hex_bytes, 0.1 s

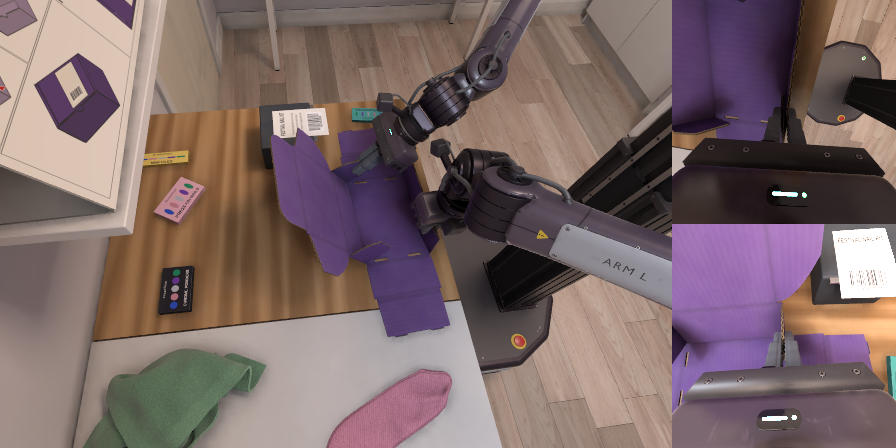R 68 612 455, -65 75 -13, -19 0 98, 3. L 201 617 323, -7 99 13, 97 4 22, 8. Base. Camera 668, 3 88 47, 100 -4 0

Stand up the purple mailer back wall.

7C08008167FD8017F4F90800800800800800800F63800800800
